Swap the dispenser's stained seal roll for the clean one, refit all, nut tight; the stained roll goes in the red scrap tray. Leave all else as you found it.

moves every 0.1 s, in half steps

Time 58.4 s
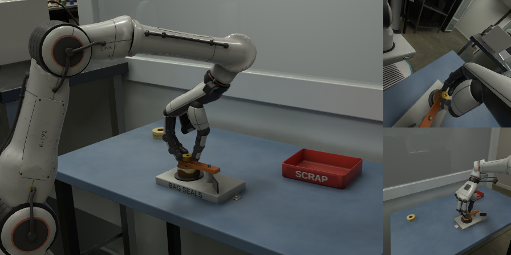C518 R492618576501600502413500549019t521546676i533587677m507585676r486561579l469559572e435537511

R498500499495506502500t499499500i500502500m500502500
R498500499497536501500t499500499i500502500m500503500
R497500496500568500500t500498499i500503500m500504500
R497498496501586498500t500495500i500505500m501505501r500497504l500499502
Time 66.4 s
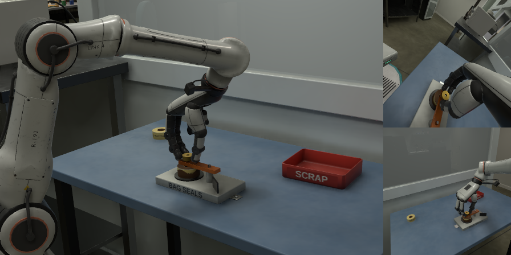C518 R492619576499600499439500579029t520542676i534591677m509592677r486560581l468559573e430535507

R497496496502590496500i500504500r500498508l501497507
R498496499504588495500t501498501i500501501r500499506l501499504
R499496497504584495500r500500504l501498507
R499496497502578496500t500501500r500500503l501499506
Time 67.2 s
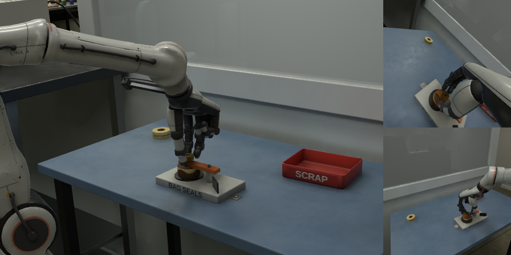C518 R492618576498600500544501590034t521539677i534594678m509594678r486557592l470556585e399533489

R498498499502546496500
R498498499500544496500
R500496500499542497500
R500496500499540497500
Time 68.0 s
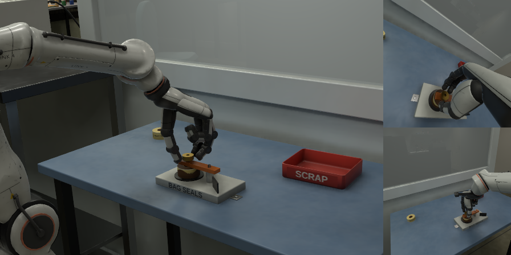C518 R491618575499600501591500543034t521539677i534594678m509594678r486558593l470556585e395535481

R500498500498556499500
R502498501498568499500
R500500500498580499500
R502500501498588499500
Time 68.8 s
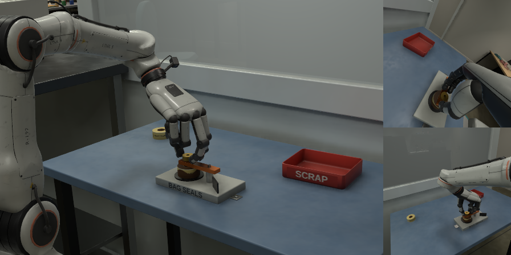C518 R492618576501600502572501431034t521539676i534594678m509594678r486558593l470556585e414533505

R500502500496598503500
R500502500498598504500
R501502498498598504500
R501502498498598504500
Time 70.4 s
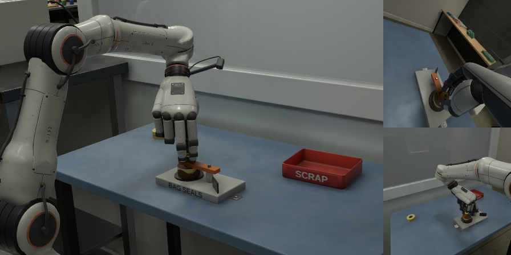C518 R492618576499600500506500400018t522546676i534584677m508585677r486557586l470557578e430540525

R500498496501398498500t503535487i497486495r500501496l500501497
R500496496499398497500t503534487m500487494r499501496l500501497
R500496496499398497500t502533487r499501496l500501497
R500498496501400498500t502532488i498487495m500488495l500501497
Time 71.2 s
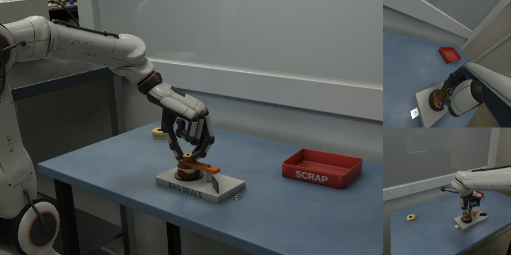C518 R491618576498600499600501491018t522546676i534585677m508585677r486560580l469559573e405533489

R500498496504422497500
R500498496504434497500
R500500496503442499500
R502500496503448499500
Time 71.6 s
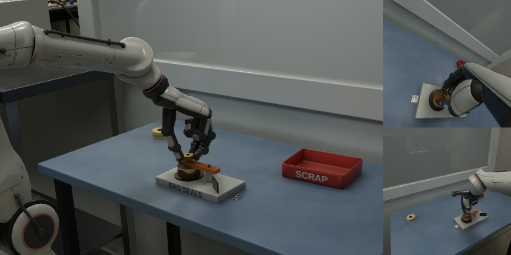C518 R491618576499600499588501547018t522547676i534586677m509586677r486561579l469559572e397534482

R502500496503454499500
R502500496503456499500
R502500496501458498500
R502500496500458500500
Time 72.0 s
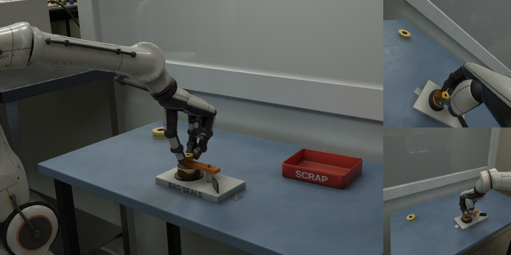C518 R491618576500600499568500573018t522547676i534586677m509586677r486561579l469559572e394535483

R501500498502458501500
R503500499502456501500t500529490i497485495m499487495
R503500499500452500500
R503500499500448500500
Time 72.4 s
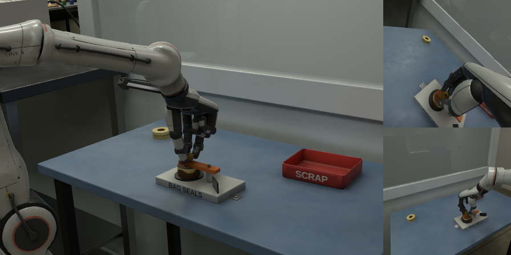C518 R491618576501600499539500592018t522547676i533586677m508586677r486561579l469559572e397534488

R503500499501442503500
R503500499501436503500
R503500499499430502500t501527490i498487495
R503500499499424502500
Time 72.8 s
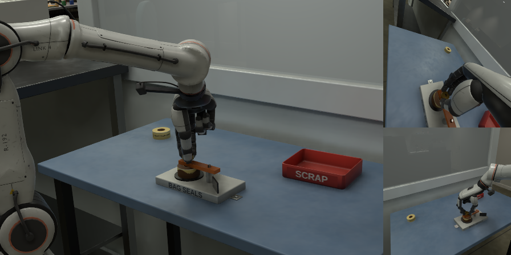C518 R492618576501600500490500600018t521547676i534585677m508586677r486561579l469559572e408532495

R503500499499416502500t500526491m500488495
R503500499498412504500i498488496
R500500500498410504500t501527491i498487496
R500500500498408504500t501527490
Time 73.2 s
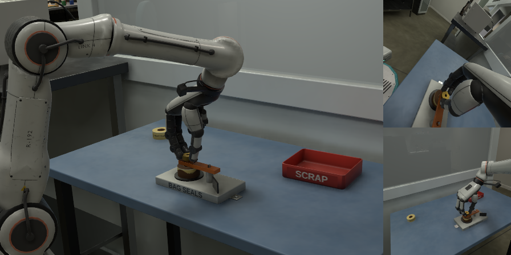C518 R492618575502600501431500572018t520547676i534585677m508586677r486561579l469559572e426534505

R500500500498422504500t500515495i498493498m500493497
R500500500496452503500t500502500i499500500m500499500
R500500500496480503500t500499500i500501500m500501500
R500500500496502503500t500499500i500502500m500501500
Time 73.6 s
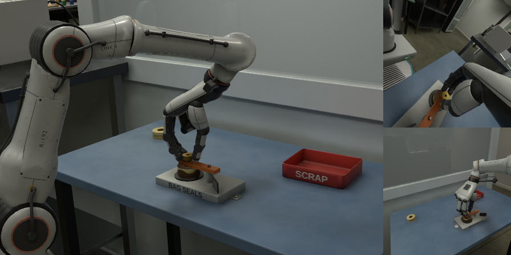C518 R492618576500600501412500548021t521544677i534587678m508588678r486561579l469559572e435538511

R500502500499528502500t500499500i500502500m500502500
R498500499500560500500t500498500i500503500m500503500
R497498496500582500500t500494500i500506500m500506500r500498503l500499502
R497498496503590499500t501494500i500507500r500497509l500499505
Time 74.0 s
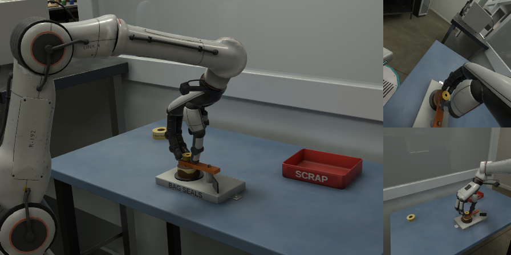C518 R492618576499600498444501583030t520541677i534592678m508592678r486559581l469559574e428535506

R498496499504590497500i500504500m501503500r500499507l501498505
R499496497502588496500r500499504l501498507
R499496497503580495500t501500500r500500503l501498506
R498496499503574495500t500501500l500500504
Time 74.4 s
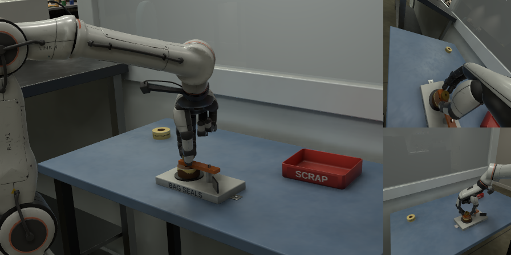C518 R492618576498600498504502600035t521538677i534595678m509594678r486558589l469556582e410532496

R496496498503568495500r500500503l500500503
R498496499503560495500r500500503l501500502
R498496499502554496500r500500503
R498496499502550496500r500500503l501499501
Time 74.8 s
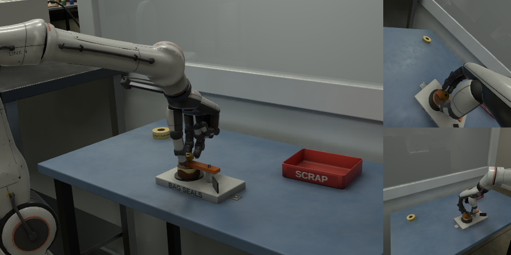C518 R492618576498600499543501590034t521539677i534594678m509594678r486558592l470556584e398533489

R498498499502546496500r500499502
R500498500502544496500
R500498500499542497500
R498498499499540497500
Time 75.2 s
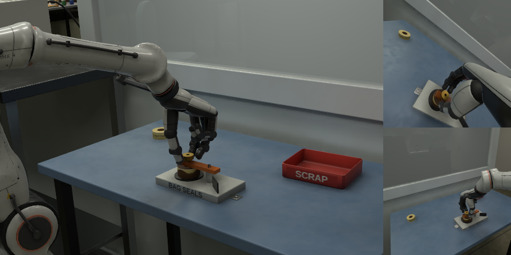C518 R492618575499600500574501568034t521539677i534594678m509594678r486557594l470555585e394535483

R499498502499542497500
R499498502500544500500
R500498500500548500500
R500498500498552499500
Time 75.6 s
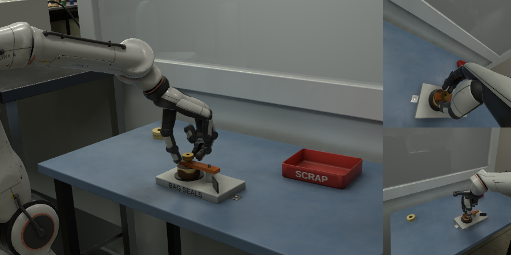C518 R492618575499600501590501543034t521539677i534594678m509594678r486557594l470555585e396535481

R500498500498560499500
R502498501498572499500
R502498501498582499500
R502500501498590499500
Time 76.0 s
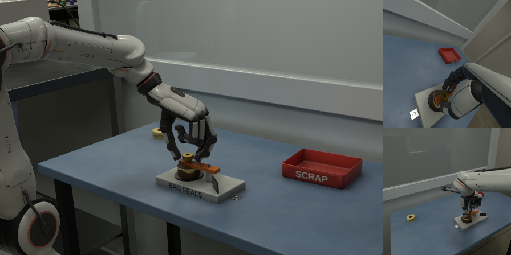C518 R492618575500600502598500482034t521539677i534594678m509594678r486557594l470555585e404533487

R500500500497598501500
R499500502496598503500
R499502502496598503500
R500502500496598503500
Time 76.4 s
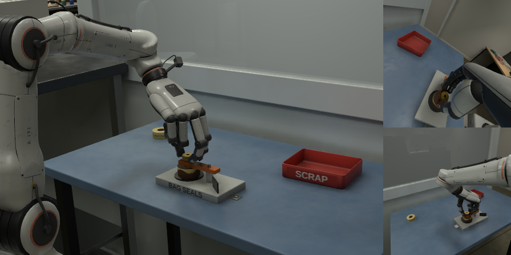C518 R492618576501600501560500420034t521539677i534594678m509594678r486557594l470555585e415533507

R501502498496598503500
R500502500498598504500
R500502500500600504500
R501502498500600504500
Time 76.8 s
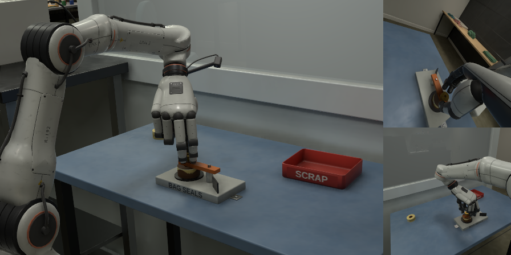C518 R492618576501600501498501400034t521539677i534594678m509594678r486557594l470555585e428539524

R501502498500588504500t500504500i500497500m500497500
R501502498499556502500t500509500i500492500m500491500
R498500499501528503500t500502500i499500500m500499500
Rt501511497i499496499m500495498r500500498l500501498
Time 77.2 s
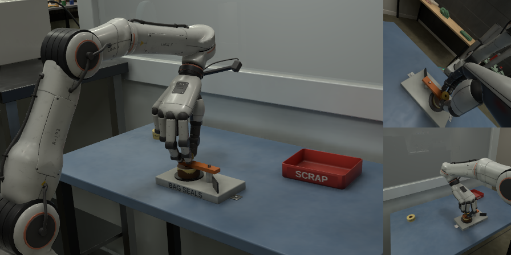C518 R492618576500600500453500412026t522543677i534591678m509590678r486557594l470555585e437543529

Rt502523492i498491497m499491495r500500496l501500496
R499500497500500500500t504536486i498484495m499484493r500500496l501501496
Rm499487495r500500496l501501496
Ri498487496m500487495r500500496l501501496
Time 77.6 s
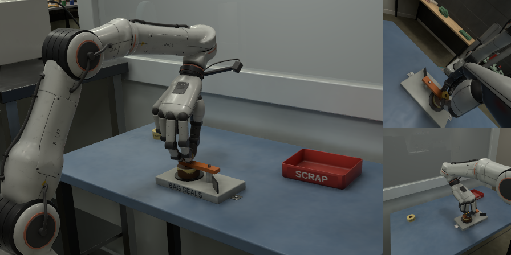C518 R492618576500600500453500412018t522547675i533586676m508586676r486557589l470557580e437543529

R498496495500486500500t503533487r500500496
R498498495500448500500r500501496l500501497
R498498495500414500500r499501496l500501497
R500496496500400500500
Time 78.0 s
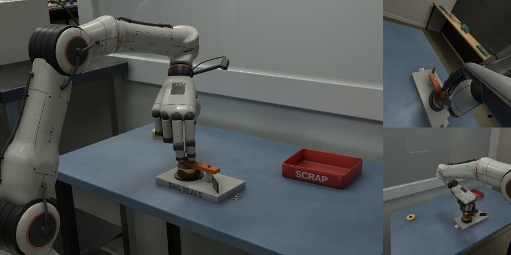C518 R492618576499600500495500400018t523546676i533586677m509586676r486558584l470558575e431541526

R500498496499400497500r499501497l500501497
R500498496499400497500
R500498496501398498500
R501498494501398498500r500502498l500501499
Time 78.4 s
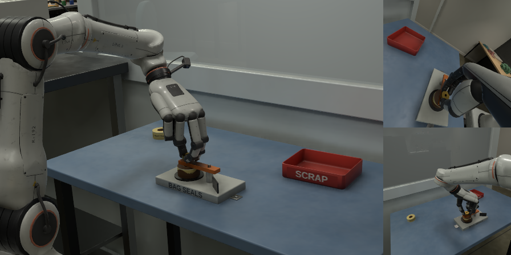C518 R491618576499600500565501424018t523546676i533586677m509586676r486558581l469559573e418534512

R501498494501400498500
R502498496501398498500
R502498496501400498500t502533487r500502499
R500498496504406497500
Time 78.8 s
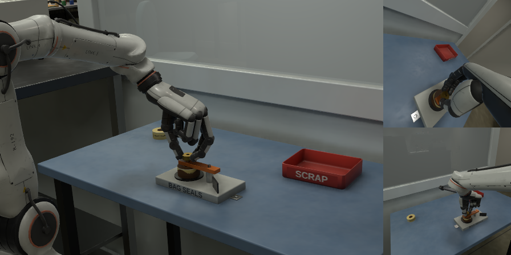C518 R491618576499600499599501489018t523547676i533586677m509586676r486561580l469560573e407532491

R502498496504414497500
R502498496504426497500
R502500496503436499500
R502500496503446499500
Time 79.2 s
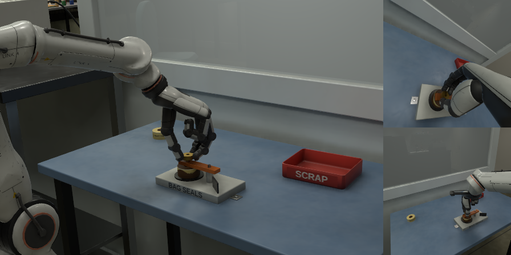C518 R491618576499600499591501542018t523547675i533587677m509586676r486561579l469560573e397534482

R502500496503450499500
R501500498503454499500
R501500498501458498500t501532488
R501500498501458498500
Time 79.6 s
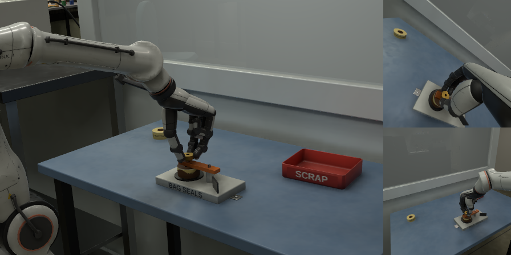C518 R491618576500600499572500569018t523547675i533587677m509586676r486561579l469560573e394535482

R501500498502458501500
R501500498501456503500
R503500499502454501500
R503500499502450501500
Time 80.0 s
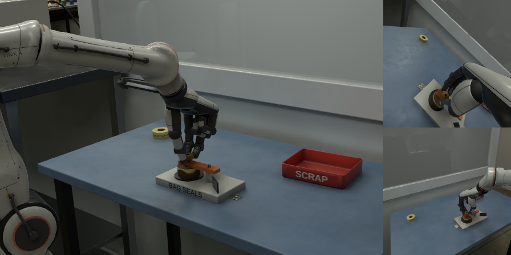C518 R492618576500600500545500590018t523547675i533587677m509586676r486561579l469560573e396534487

R501500498500446500500
R500500500499440502500
R500500500499434502500
R500500500501426503500
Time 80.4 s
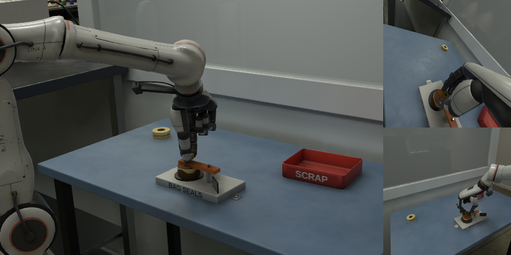C518 R492618575501600500506500600018t522547675i533587677m509586676r486561579l469560573e405532494

R500500500498420504500
R500500500498416504500
R500500500498410504500
R500500500498408504500
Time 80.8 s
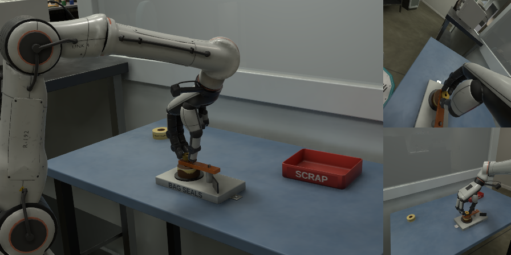C518 R492618576502600501438500579018t522547675i533587677m509586676r486561579l469560573e423534503

R500500500496410503500t500527490i498488496m499489495
R498500499496434503500t500512496i499495498m500495498
R498500499496464503500t500499500i500501500m501500500
R498500499496492503500m501501500
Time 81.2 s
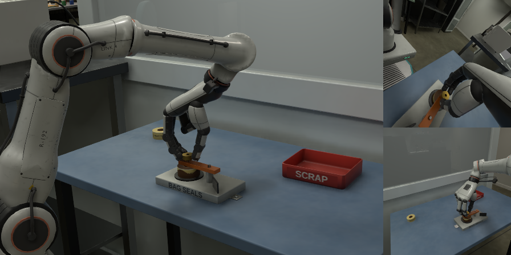C518 R492618576501600501412500547021t522545676i533588677m509587677r486561579l469560573e435538511

R498500499496512503500t500499500i500502500m500502500
R499500497499542502500t500499500i500503500m500503500
R499500497500572500500t500497500i500504500m500504500
R497498496501586498500i500504500
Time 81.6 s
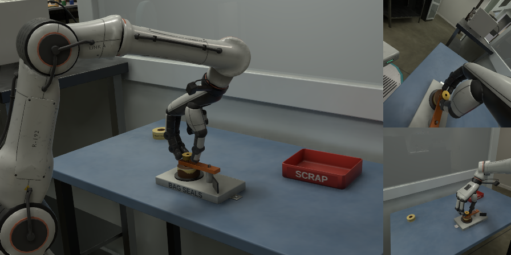C518 R492618576499600499436501577027t521543676i533592677m509591677r486561579l469560573e430536507

R496496498504590497500i500501500m500501500
R496496498504588497500t500498500m500501501r500497504l501497503
R499496497502584496500i500500501m500501501r500496505l500498504
R499496497503578495500t500498501i500501501m500502501r500499507l501497508
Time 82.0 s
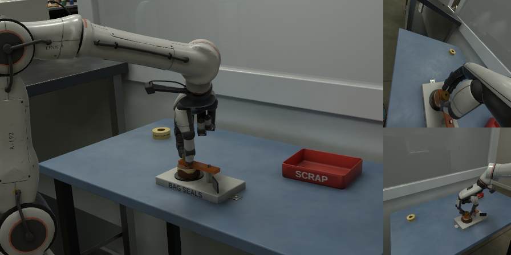C518 R492618576498600498496502600031t521540676i533593678m509593677r486558584l469557576e413532498

R498496499503572495500t500498501r500499505l500499505
R498496499503564495500i500501500l500500504
R498496499502560496500r500500503l501500502
R498496499502554496500r500500503l501500502
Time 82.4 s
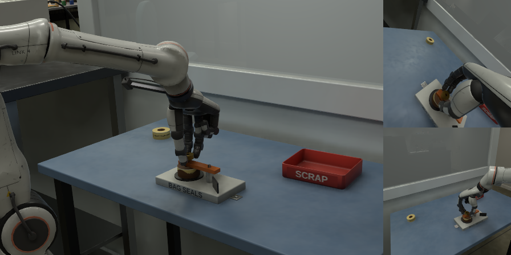C518 R492618575498600499543502590034t521539677i533594678m509594678r486558589l469556581e399533490

R500496500502548496500r500500503l501500502
R500496500502544496500r500500503l500500502
R500498500502542496500r500500503l500500502
R500498500499542497500
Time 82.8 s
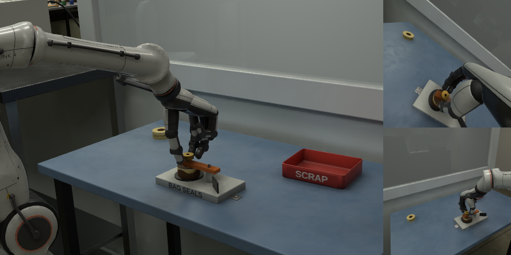C518 R492618576499600500567501574034t521539677i533594678m509594678r486558592l469556584e394534484

R498498499499542497500l501499501
R500498500499542497500
R500496500501544498500
R499496502500550500500
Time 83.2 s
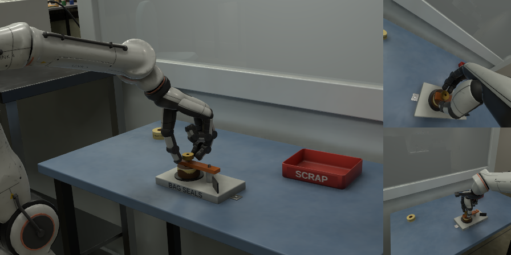C518 R492618575499600501587501549034t521539677i533594678m509594678r486557593l470555585e395535481

R500498500498554499500
R502498501498564499500
R502498501498578499500
R501498503498588499500
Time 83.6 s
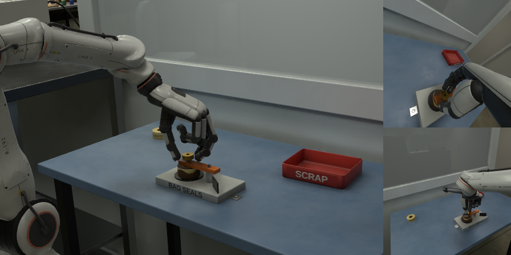C518 R492618575500600501600501492034t521539677i533594678m509594678r486557593l470555585e402533485

R501500503498594499500
R502500501497596501500
R500500500496598503500
R500502500496600503500
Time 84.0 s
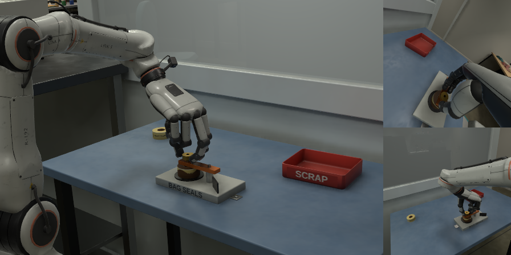C518 R492617575501600502575501434034t521539677i533594678m509594678r486557593l470555585e414533504

R499502502496598503500
R500502500498598504500
R501502498499600502500
R501502498499598502500
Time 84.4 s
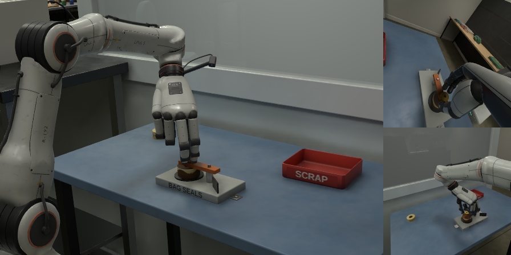C518 R492618576502600500500500400034t521539677i533594678m509594678r486557593l470555585e426538522

R500502500500596504500t500502500
R500502500501578503500t500506500i500495500m500495500
R501500498501546503500i500490500
R499498497501520503500t500505500i500496500m500495500
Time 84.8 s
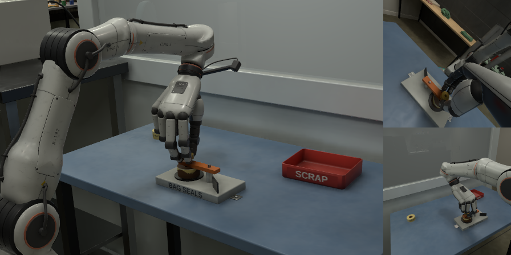C518 R492618576501600500455500411025t521543677i533589678m509590678r486557593l470555585e436543528

Rt500501500i500495500m500495500
R501498498500500500500t500502499i500499500m499500500
Rt502516495i499492498m499495497r500500498l500501498
Rt503530490i498487495m499489494r500500496l501500496
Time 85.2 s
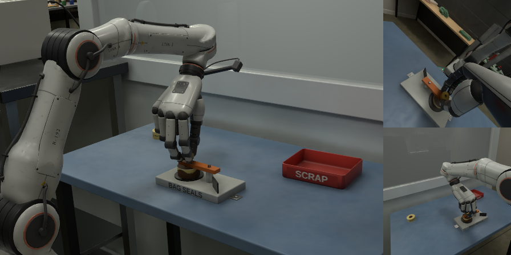C518 R492618576500600500453500412021t521544677i534586678m508588677r486557593l470555584e437543529

R499498497500474500500t504531489i498486495m500487494l501501496
R497498496500432500500t503527491i498488496m500489496r499500496l501501496
R498498495500406500500t503524493i498490497m500491497r499500496l501501496
R498496495500400500500t502522493i498491497m500492497r500500496
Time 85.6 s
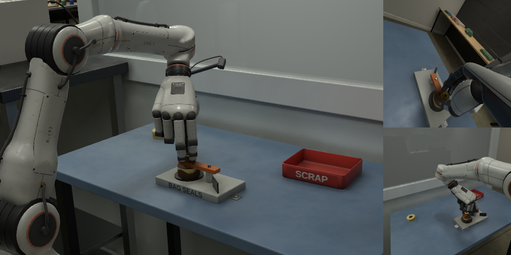C518 R492618576499600500493500400018t521545676i534584677m509586677r486557587l470557579e430540525

R500498496501400498500t502521493m500493497r500501496l500501497
R499498497499400497500t501521494i498492498m500494498r500501496l500501497
R499498497499400497500t501520494r500501496l500501497
R500498496501400498500r500501497l500501497
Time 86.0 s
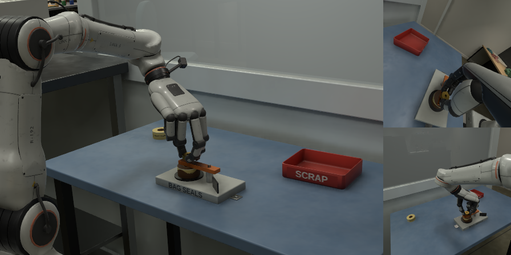C518 R492618576499600499571500429019t521545676i533585678m509586677r486558582l470558574e417534510

R500498496501398498500t501519494r499501497
R500498496501400498500i499492497r499502498l500501498
R498498495503404499500
R498500495504410497500
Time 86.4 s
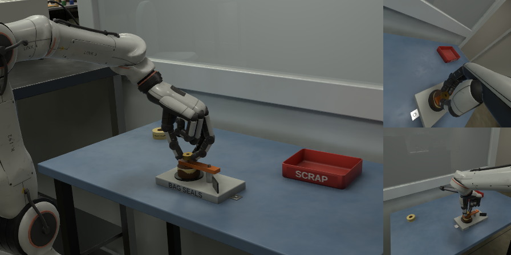C518 R492618576498600499600501495019t522546676i534585678m509586677r486560580l469559572e405533490

R500500496504418497500
R500500496503430499500
R500500496503440499500
R500500496503448499500t500517495m500494497r500502499
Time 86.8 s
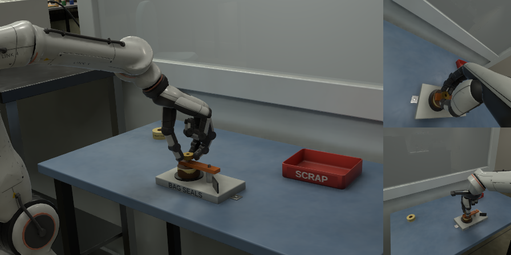C518 R491618576499600499589501545019t522546676i534585678m509586677r486560580l469559572e397534482

R500500496503452499500
R502500496503456499500
R502500496503458499500
R502500496502458501500
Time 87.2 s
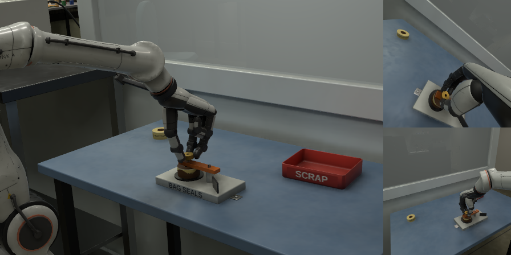C518 R491618576500600499569500572019t521546676i534585678m509587677r486561579l469559572e394535483

R502500496502458501500
R502500496502456501500
R501500498500452500500
R501500498500448500500
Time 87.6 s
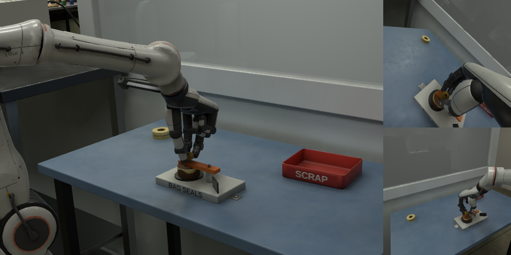C518 R491618576501600499541501591019t521546676i534586678m509587677r486561579l469559572e397534487

R501500498502444501500
R503500499501438503500
R503500499499432502500
R501500498499424502500
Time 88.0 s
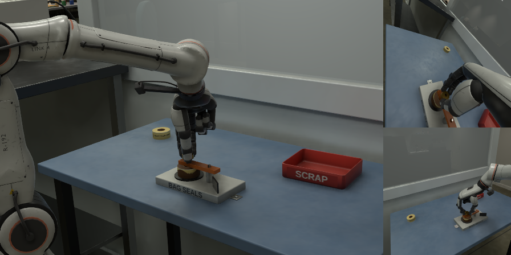C518 R492618576501600500493500600019t521546676i534585678m509587677r486561579l469559572e407532495

R501500498499418502500
R503500499498414504500
R501500498498410504500m500493498
R500500500498408504500
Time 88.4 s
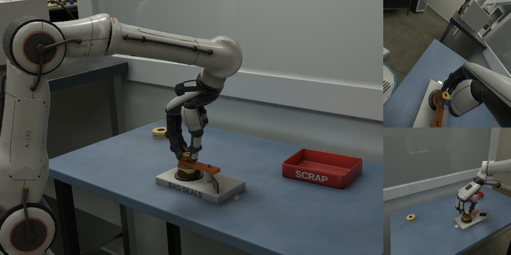C518 R492618576502600501433500574019t520546676i534585678m509588677r486561579l469559572e425534504

R500500500496418503500t501511497i498494498m500495498
R500500500496446505500t501503499i500499499m500499499
R500500500496476503500t500499500i500501500m500501500
R500500500498500504500t500499500i500501500m500502500
